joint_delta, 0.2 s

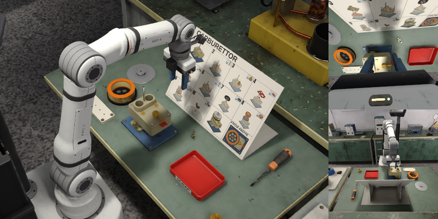R joints -8 9 99 0 73 4, 518 68 210, -1 0 -100, 8 -100 -1, 50. Torso joints 352. Base. Camera -184 -829 1292, 40 55 -73, 81 -58 0

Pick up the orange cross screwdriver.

R568517464496515428500 B500500500
